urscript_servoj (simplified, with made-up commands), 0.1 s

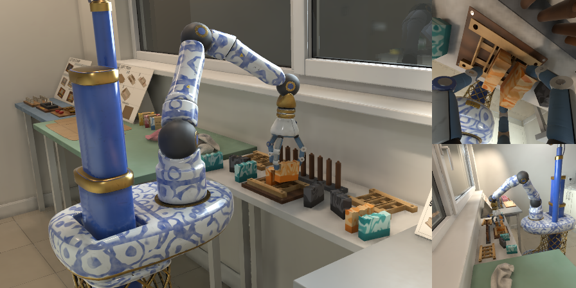R joints -48 38 -60 112 36 61 61, 450 14 99, -12 0 -99, 0 -100 1, 86, tips 0 -50 146, 45 25 147, -45 25 147. Torso joints 457. Base. Camera -615 -1195 627, 53 80 -27, 82 -57 -5
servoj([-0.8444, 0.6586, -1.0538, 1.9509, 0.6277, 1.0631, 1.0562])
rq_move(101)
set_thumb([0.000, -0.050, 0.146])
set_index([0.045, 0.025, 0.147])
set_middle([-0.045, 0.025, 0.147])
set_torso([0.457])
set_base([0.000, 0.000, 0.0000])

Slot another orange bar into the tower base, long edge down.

servoj([-0.8469, 0.6568, -1.0553, 1.9521, 0.6265, 1.0625, 1.0572])
rq_move(127)
set_index([0.031, 0.024, 0.145])
set_middle([-0.031, 0.023, 0.145])
set_base([0.000, 0.000, 0.0001])
